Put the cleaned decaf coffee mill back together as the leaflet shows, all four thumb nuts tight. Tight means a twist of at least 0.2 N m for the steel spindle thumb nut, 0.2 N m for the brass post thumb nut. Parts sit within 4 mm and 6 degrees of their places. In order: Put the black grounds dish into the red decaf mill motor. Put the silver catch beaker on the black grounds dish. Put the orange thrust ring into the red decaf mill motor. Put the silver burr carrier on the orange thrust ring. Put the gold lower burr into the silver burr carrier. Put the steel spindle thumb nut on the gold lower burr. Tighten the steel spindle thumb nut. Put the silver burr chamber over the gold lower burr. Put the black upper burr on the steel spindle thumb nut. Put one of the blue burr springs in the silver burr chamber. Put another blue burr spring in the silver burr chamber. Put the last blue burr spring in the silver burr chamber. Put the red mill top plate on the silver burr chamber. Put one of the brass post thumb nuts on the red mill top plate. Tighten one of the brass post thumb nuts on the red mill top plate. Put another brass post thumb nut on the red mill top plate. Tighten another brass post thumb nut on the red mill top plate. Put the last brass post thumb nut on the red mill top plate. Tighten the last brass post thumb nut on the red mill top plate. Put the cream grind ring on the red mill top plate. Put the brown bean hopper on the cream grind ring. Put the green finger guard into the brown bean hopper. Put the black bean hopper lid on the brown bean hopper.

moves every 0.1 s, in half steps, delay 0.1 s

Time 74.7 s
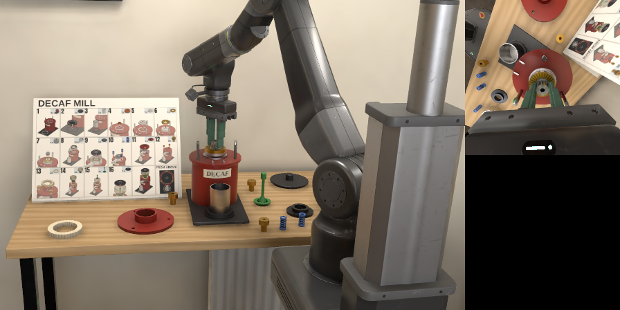C519 R493623631500600500434500575024e526513561

R503498498500604500500
R503498498500602500500
R503498498500602500500
R503498498500604500500
R503498498500604500500
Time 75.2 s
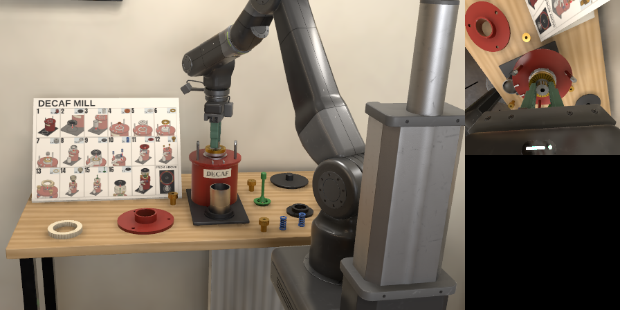C519 R493623631500600500524500597024e526513560

R503498498500604500500
R503498498500604500500
R503498498500602500500
R503498498500602500500
R503498498500604500500
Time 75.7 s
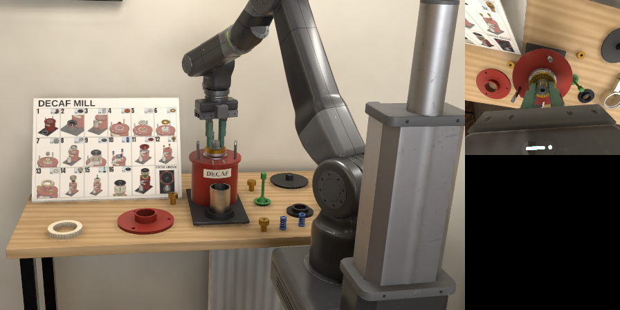C519 R493623631500600500594500535024e526513560

R503498498500604500500
R503498498500604500500
R503498498500604500500
R503498498500602500500
R503498498500602500500
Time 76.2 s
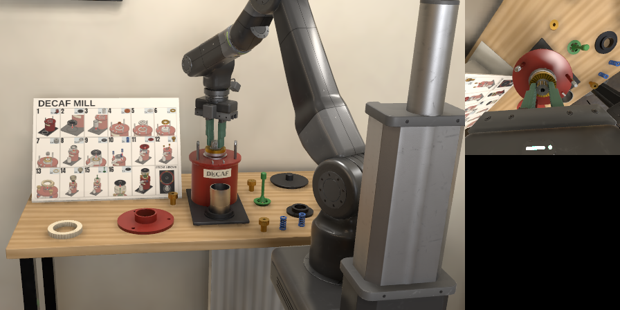C519 R493623631500600500581500442024e526513560

R503498498500604500500
R503498498500604500500
R503498498500604500500
R503498498500604500500
R503498498500602500500
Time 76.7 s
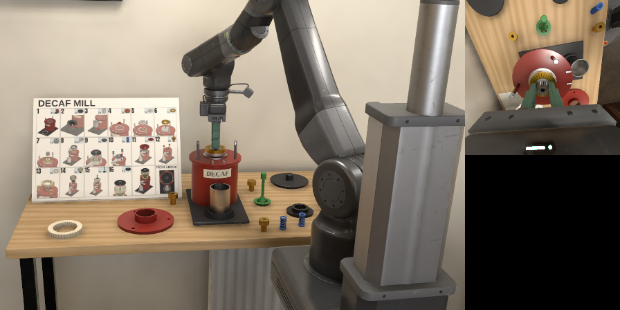C519 R493623631500600500498500400024e526513561

R503498498500596500510
R502498499500558500509
R502498499500510500500
R502498499500454500500
R503498498500410500500
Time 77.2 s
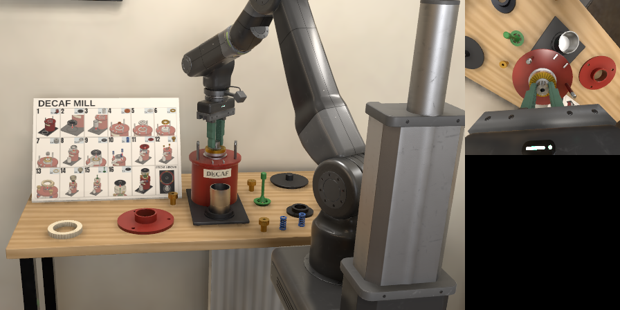C519 R493623631500600500440500420024e526514561

R503500498500392500500
R502498499500390500500
R502498499500390500500
R502498499498390501500
R502498499498390501500
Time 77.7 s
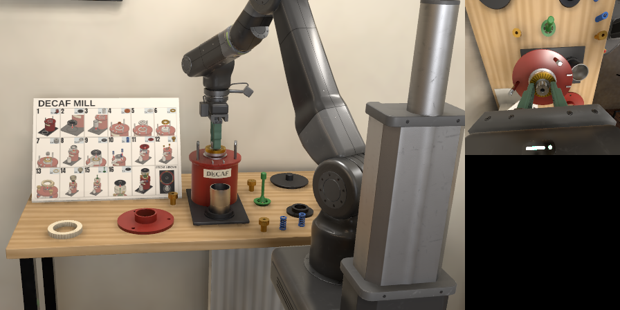C519 R493623631501600500520500402033e526513561

R502498499501390502500
R500498497501390502500
R502498496500390500500
R502498499500390500500
R502500499500390500500
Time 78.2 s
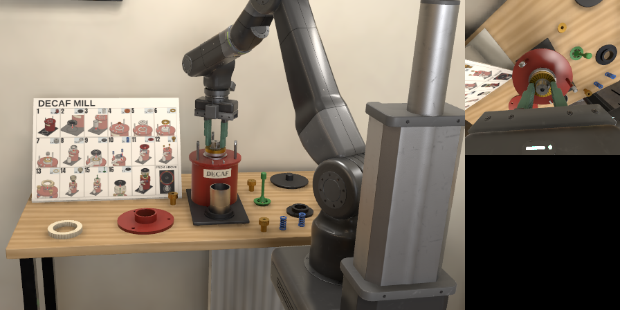C519 R493623631500600500594500467033e526513561

R502500499500390500500
R502498499500390500500
R502498499500390500500
R503498498500390500500
R503498498500390500500
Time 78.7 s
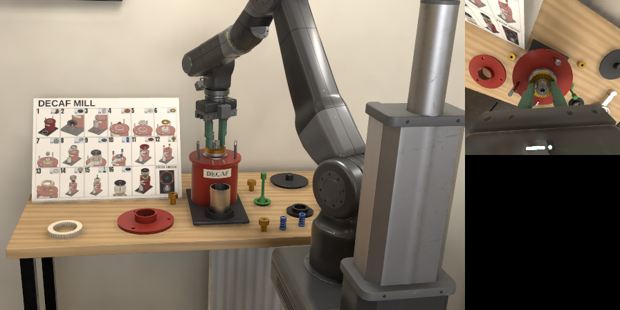C519 R493623631500600500570500572033e526514561

R503498498501390502500
R502498499501390502500
R502498499500390500500
R502498499502390499500
R502498499500390500500
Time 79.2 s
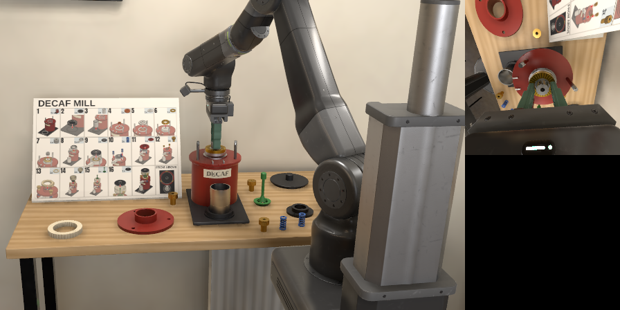C519 R493623631500600499474500597033e526514561

R500498497500390500500
R502500499501390502485
R503498498501390502500
R503498498500396500500
R502498499500432500500
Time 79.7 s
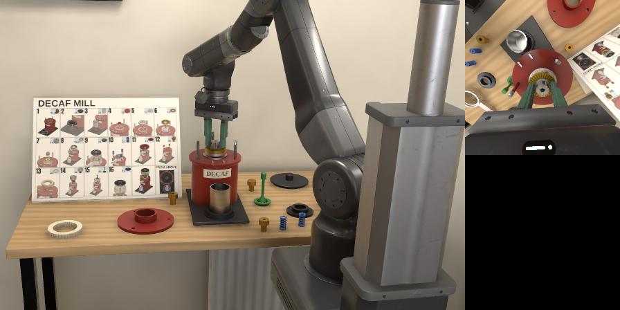C519 R493623631500600500407500537033e526513561

R503498498500470500500
R502498499500492500492
hold
hold
R502498499500542500500
